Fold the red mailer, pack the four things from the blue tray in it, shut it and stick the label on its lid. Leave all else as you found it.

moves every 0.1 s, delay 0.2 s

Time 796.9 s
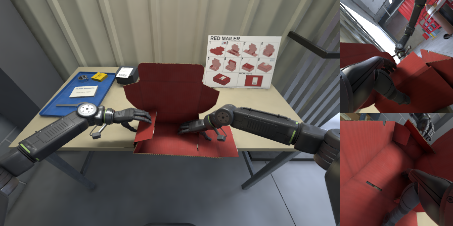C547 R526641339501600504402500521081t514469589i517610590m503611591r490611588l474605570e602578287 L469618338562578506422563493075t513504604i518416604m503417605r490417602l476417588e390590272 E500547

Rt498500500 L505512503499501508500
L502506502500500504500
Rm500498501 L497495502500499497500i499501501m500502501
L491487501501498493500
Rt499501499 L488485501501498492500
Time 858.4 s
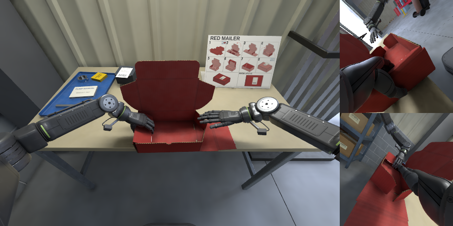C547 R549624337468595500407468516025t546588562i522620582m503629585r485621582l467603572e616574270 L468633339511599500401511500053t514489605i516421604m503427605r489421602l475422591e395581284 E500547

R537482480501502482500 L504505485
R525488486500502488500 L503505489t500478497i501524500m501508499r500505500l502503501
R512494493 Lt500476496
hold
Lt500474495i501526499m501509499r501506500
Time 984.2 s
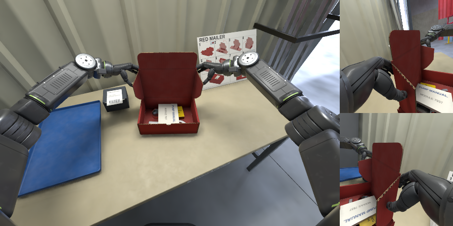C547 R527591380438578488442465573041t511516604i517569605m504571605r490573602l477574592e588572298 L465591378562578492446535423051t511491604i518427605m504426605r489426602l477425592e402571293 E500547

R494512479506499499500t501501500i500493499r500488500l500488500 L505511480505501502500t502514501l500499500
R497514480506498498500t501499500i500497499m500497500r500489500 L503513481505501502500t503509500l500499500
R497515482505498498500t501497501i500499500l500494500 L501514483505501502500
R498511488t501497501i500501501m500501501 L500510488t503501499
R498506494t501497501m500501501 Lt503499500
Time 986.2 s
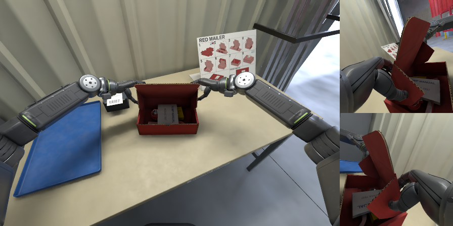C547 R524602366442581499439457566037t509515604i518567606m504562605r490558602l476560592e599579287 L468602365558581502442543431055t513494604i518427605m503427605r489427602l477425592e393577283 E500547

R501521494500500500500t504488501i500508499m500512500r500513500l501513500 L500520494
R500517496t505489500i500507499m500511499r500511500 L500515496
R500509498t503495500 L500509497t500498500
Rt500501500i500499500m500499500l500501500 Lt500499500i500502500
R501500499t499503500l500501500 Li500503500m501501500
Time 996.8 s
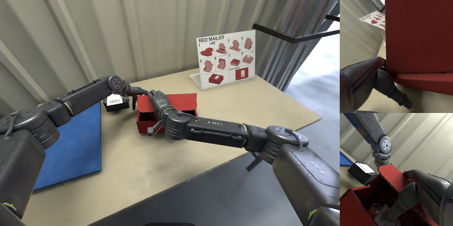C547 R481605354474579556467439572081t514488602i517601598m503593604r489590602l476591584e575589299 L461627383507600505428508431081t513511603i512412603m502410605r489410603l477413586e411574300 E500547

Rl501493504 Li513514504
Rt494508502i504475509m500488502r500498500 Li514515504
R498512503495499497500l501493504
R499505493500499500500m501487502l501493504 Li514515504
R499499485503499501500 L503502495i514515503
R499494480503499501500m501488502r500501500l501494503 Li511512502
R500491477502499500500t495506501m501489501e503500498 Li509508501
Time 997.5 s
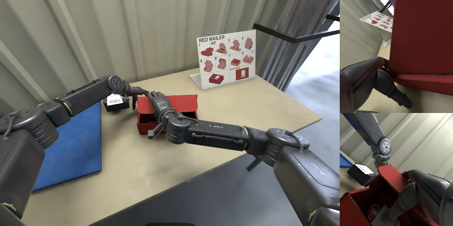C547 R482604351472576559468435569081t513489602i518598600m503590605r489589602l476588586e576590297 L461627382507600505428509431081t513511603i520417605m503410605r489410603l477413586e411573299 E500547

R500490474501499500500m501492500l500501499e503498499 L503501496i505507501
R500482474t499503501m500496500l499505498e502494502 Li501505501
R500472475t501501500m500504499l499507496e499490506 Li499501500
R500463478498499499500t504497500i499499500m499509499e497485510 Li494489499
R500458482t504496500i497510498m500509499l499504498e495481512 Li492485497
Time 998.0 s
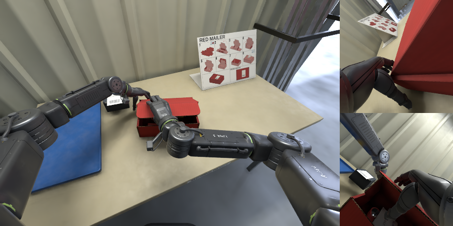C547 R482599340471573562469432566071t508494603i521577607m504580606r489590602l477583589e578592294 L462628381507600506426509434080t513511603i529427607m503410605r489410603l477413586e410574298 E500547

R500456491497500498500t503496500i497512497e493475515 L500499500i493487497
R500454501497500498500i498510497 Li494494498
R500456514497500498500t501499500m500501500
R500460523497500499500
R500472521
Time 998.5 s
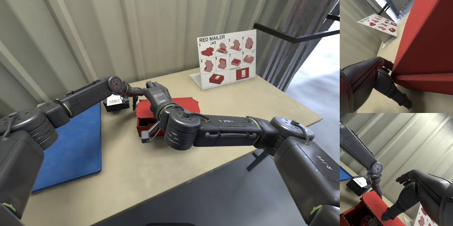C547 R482580336472576559467435569081t512490603i518585605m504589605r489590602l477587586e575583300 L462628381507600506425509434081t513511603i519413605m503410605r489410603l477413586e411574298 E500547

hold
L501499499
R501498499
hold
R500500499500500500500
R499513499499498499500 L500499498
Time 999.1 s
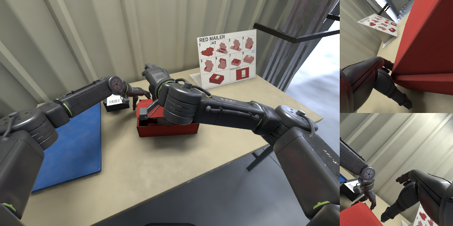C547 R482571342473578557467437570081t512489603i518585605m504590605r489590602l476587586e574576303 L462628381507600506425509434081t513511603i518411604m503410605r489410603l477413586e411574298 E500547

R498531500498496499500e507514493 L500499497
R498543498497496499500e508518491 L499499496500499500500
R499545496497496499500 L499500496
R499543492497497498500 L499500496500499500500
R500541490496499498500 L499499496500499500500
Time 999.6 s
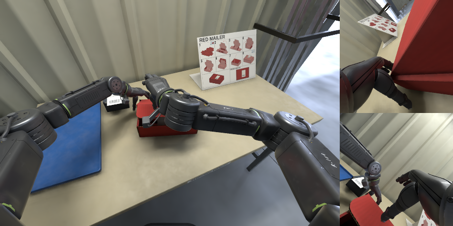C547 R481582342472579554463439570081t512489603i518585605m504590605r489590602l476587586e575579301 L462627381507600506426509433081t513511603i518411604m503410605r489410603l477413586e410573297 E500547

R501540489496500498500 L499499496
R501539490496500498500e502516491 L499499496500499500500
R501538492497500498500 L500500496500499500500
R500536494 L500499497500498500500
R500533496 L499499497
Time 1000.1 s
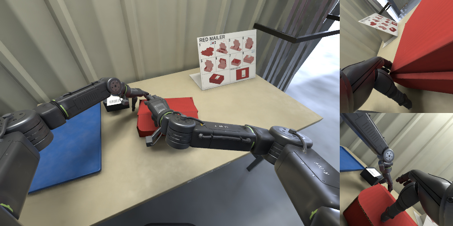C547 R481601338473583549460445573081t513489603i518585605m504590605r489590602l476587586e577589297 L461628379507600506427509432081t513511603i518411604m503410605r489410603l477413586e408573297 E500547

R501530498 L499499496
R501526500501500501500 L499499496500499500500
R501524503502500501500e501510493 L499499496
R500516508503500502500 L499499496500499500500
R500507513504500502500 L500499496500499500500
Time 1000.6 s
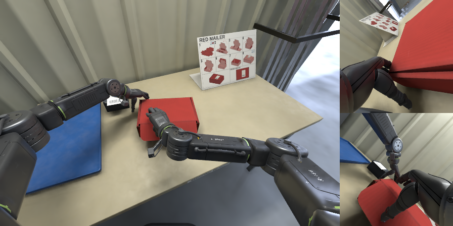C547 R481615337474584548460445573081t513489603i518585605m504590605r489590602l476587586e577596292 L461628378507600506428509431081t513511603i518411604m503410605r489410603l477413586e407573296 E500547

R500501512 L500499497e499495500
R500499507502500501500 Le501496502
Rt498505502
Rt497507502 L500500498
Rt497508503
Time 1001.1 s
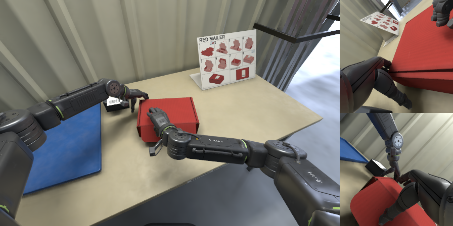C547 R480618341472581551461442572081t515484601i518585605m504590605r489590602l476587586e577597291 L460627378507600506429509430081t513511603i517410604m503410605r489410603l477413586e405572295 E500547

Rt496509503 Li501502501
R500497504t496510503
R500495510
R499490513t496510503
R499485512
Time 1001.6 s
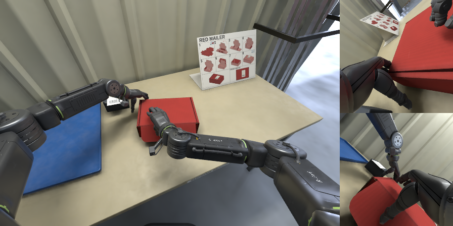C547 R480617342472581551461442572081t514487602i518585605m504590605r489590602l476587586e577597291 L460627378507600506429509430081t513511603i517410604m503410605r489410603l477413586e405572295 E500547

R500481511500500499500t496512503
R500480510t496512503
R500481510499499499500t496511503e499484510 Li502502501
R499481510e498484510 Li502503501
R499484511498500499500t501498500e497484510
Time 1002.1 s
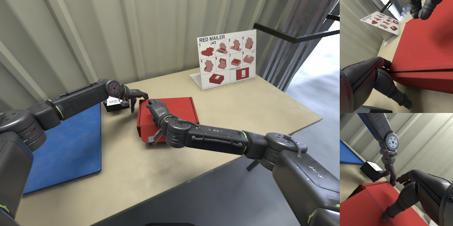C547 R480611347473582550461443572081t511494604i518586605m504590605r489590602l476587586e576593294 L460627378507600506429509430081t513511603i517410604m503410605r489410603l477413586e405572295 E500547

R499489514497500498500t503493499
R499494512497500498500t503493498
Rt502495499 Li500499500
R500499501
hold
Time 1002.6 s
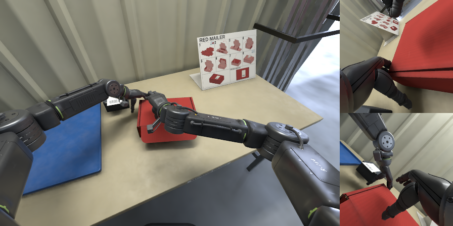C547 R479606353475585547459447574081t512492604i518586605m504590605r489590602l476587586e575587298 L460628377507600506429509430081t513511603i518413605m503410605r489410603l477413586e405572295 E500547

hold
R503499481502500501500
R505500463504500502500
R506501451505500503500e513518485
R506505450506500504500e512519484
R505515453507500504500
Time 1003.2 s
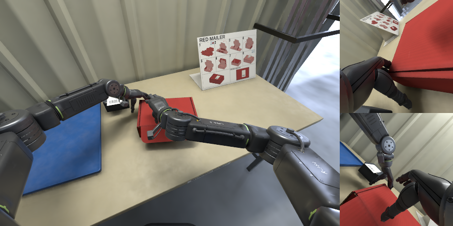C547 R480606345474583549460444573081t513490603i518586605m504590605r489590602l476587586e576589297 L460628377507600506429509430081t513511603i518411604m503410605r489410603l477413586e405572295 E500547

R505525459508500504500
R505530468509500505500
R504530479510500506500
R503526491510499505500
R501519501508499504500
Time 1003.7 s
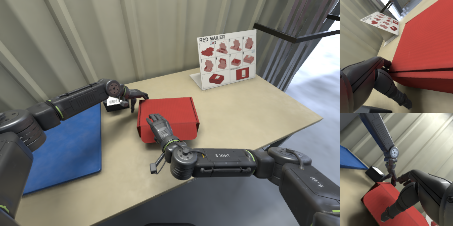C547 R482614328468574559464433565081t513490603i518586605m504590605r489590602l476588586e581600287 L460628377507600506429509430081t513511603i518411604m503410605r489410603l477413586e405572295 E500547

R500509510505500503500e500502498
R500501515e498496505
R499495517502500501500e498494508 Li501502501
R499493517502500501500e498494507
R499491516502500501500
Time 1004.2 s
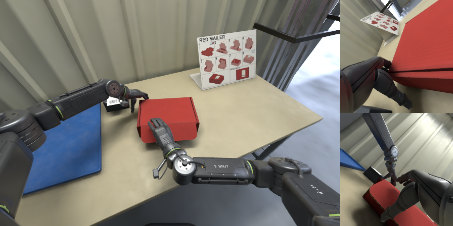C547 R482620331464567565468426558081t513489603i518586605m504590605r489590602l476588586e582605282 L460628377507600506429509430081t513511603i518411604m503410605r489410603l477413586e405572295 E500547

R500490514502500501500i500503499
R501492509
hold
Ri500501500
Rt498502501
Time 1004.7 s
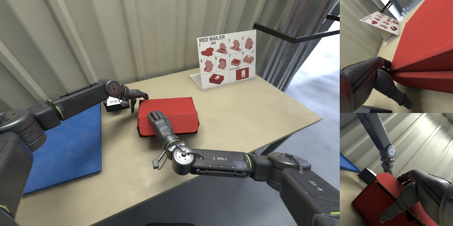C547 R482617337463564567469423556081t514488603i518589604m504590605r489590602l476588586e581603285 L460628378507600506429509430081t513511603i518411604m503410605r489410603l477413586e405572296 E500547

hold
hold
R499490502497500498500t499503501
R499480504494500497500t499504501
R498473506492500496500i500498501 Li501501500
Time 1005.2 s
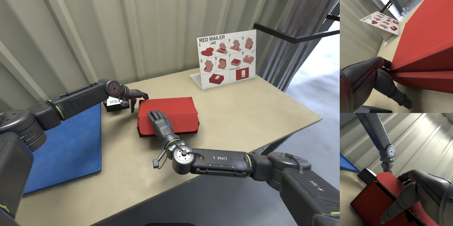C547 R482616337463565567469424556081t512488603i518591604m504590605r489590602l476588586e581603285 L460628378507600506429509430081t513511603i518411604m503410605r489410603l477413586e405572295 E500547

R498472507491500495500i500498501e497475522
R498471508492500495500e496473522
R498472507493499496500e496474519
R499474500495499497500e497480513
R500477492t500501500e499485509 Li501499500
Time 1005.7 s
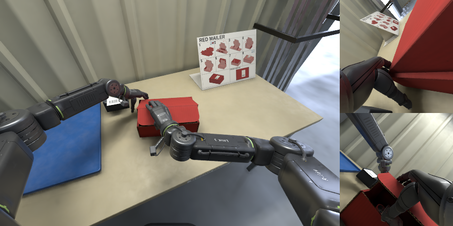C547 R481605340468574559464433565081t512490603i518589604m504590605r489590602l476588586e580594292 L460627378507600506429509430081t513511603i517412605m503410605r489410603l477413586e405572295 E500547

R501477484
R502475480501500500500t501499500
R502470480502500501500t501498500 Li501499499
R502466483503500502500
R501463492
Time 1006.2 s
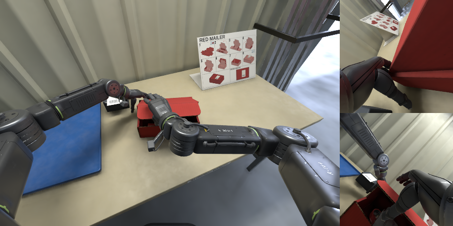C547 R481594335469576557463435567081t512491603i518589604m504590605r489590602l476588586e579588296 L460628377507600506429509430081t513511603i518411604m503410605r489410603l477413586e405572295 E500547

R500464501e497480510 Li500498499
R500471514e498480509
R499480521e499483507 Li500497499
R499489517
Li501497499
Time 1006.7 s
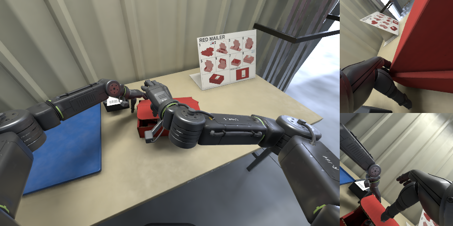C547 R481579335468575558464433565081t513490603i518589604m504590605r489590602l476588586e578581299 L460628377507600506429509430081t513511603i518413605m503410605r489410603l477413586e405572295 E500547

R501498501
hold
hold
R500510501
R500521502 Li500501500
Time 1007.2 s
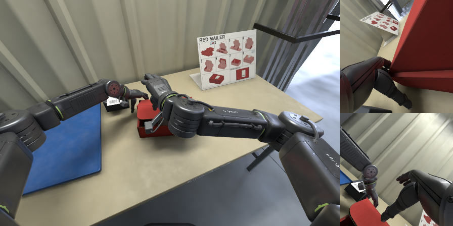C547 R481577339468575558464433565081t513490603i518589604m504590605r489590602l476588586e578579301 L460628377507600506429509430081t513511603i518409604m503410605r489410603l477413586e405572295 E500547

R500526503
R501524502 Li499501500
R500521502
R500519503e501506497
R500517504499500499500e500504498
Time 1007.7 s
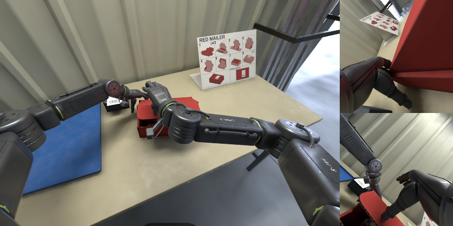C547 R481586340467575558464433565081t513490603i518589604m504590605r489590602l476588586e578584298 L460628377507600506429509430081t513511603i518410604m503410605r489410603l477413586e405572295 E500547

R500516506498500498500e500503499
R500516508497500498500e498503499
R499515509497500499500
R499514511497500499500
R499513512496500498500t499500500
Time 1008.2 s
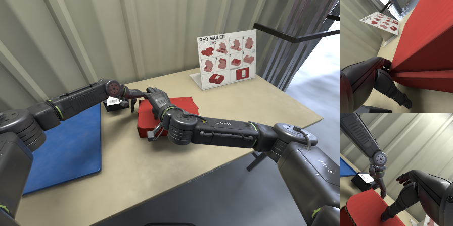C547 R481594343469577556462436567081t513489603i518589604m504590605r489590602l476588586e578586297 L460628377507600506429509430081t513511603i517410604m503410605r489410603l477413586e405572295 E500547

R499513513496500497500
R498512514496500497500
R498513514495500497500
R499512513495500498500
R500508509
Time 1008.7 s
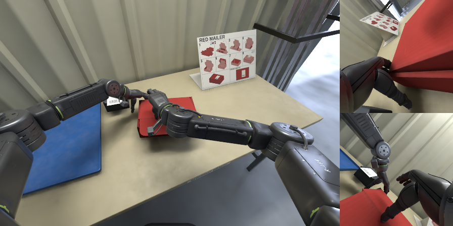C547 R480601349472581551460442571081t513488603i518589604m504590605r489590602l476588586e577586298 L460628377507600506429509430081t513511603i517410604m503410605r489410603l477413586e405572295 E500547

hold
R500500500
Rt500501501
hold
Rt501500500i500501500
Rt500497499i500504498m500501499
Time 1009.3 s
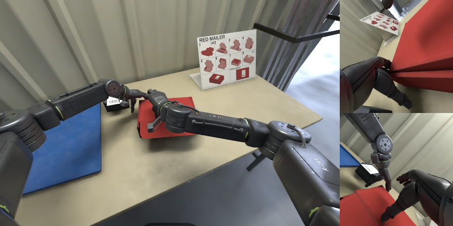C547 R480604352473584548459445573081t512490603i518589604m504590605r489590602l476588586e575586299 L460628377507600506429509430081t513511603i517410604m503410605r489410603l477413586e405572295 E500547

Rt500490496i500511494m500507496r500504498l500502499
Rt501484491i500517490m500512493r500512494l499506496
Rt502481488i500519487m500517489r500514491l498513489
Rt499486489i500514488m500512491r500514490l498514487
Rt499494494i500505494m500509492l499510490
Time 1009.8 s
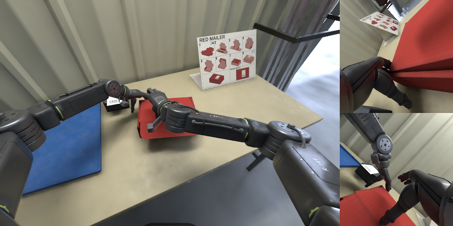C547 R479603352473584548459445573081t513479599i518599600m504598600r489597599l476591583e575586299 L460628377507600506429509430081t513511603i517410604m503410605r489410603l477413586e405572295 E500547

Rt499498496i500503495r500507494
Rt500499498m500503498l500503496
R501499495l499503496
R501496479504500502500l499503496e505505496
R501493462509500504500e508514490
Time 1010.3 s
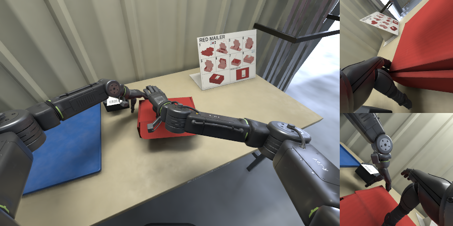C547 R479604352473584548459445573081t513469589i518610590m504610591r489610588l475602573e575586299 L460628377507600506429509430081t513511603i517410604m503410605r489410603l477413586e405572295 E500547

R503497451511500506500e509522484
R504504451510500506500e509526480
R504515459508500505500e507526479
R504522471506500504500e506524480
R502524486504500502500e503518485
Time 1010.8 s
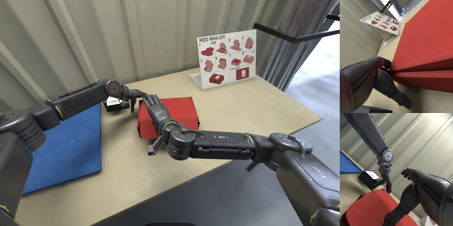C547 R480603335468575558464434565081t513469589i518610590m504611591r489611588l475604572e578593294 L460628377507600506429509430081t513511603i517410604m503410605r489410603l477413586e405572295 E500547

R500521499503500501500e501511491
R499513510e499503498 L500499498
R499506515e498498503
R499499517
R499495517
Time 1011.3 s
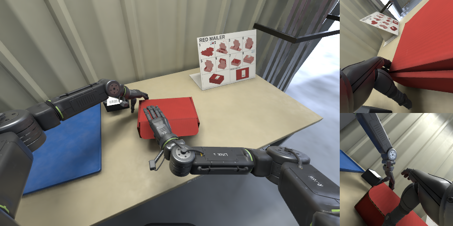C547 R480612333466571562465429562081t513469589i518610590m504611591r489611588l475604571e580600288 L460628377507600506429509430081t513511603i517410604m503410605r489410603l477413586e405572295 E500547

R500492518
R500489518 Li501501501
R499489517
R499489517t497501501
R499490518 Li502504501
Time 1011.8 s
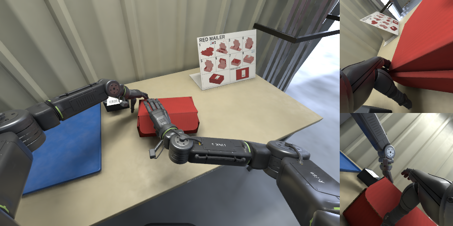C547 R480609341466571562465430562081t515468588i518610590m504611591r489611588l475604571e579597290 L460627377507600506429509430081t513511603i517409603m503410605r489410603l477413586e405572295 E500547

R499491519t496501501e497490508
R499494519e496491507 L500500497500500501500i502504501
R499498519t496501501e496493506
R500504518t496501501
R500507516 L501499498501500500500
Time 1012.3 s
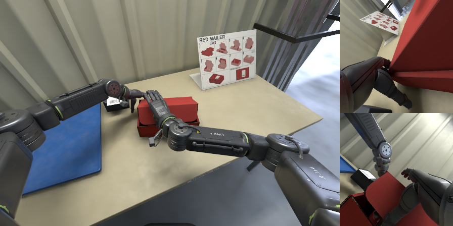C547 R479606349466571562465430562081t514469589i518610590m504611591r489611588l474604571e577593294 L460628377506600506430509430081t513511603i517411604m503410605r489410603l477413586e405572295 E500547

R500506510 Li501503501
R501503505t496500500 Li501505501
Li501506502
Li501507502
Li501507502
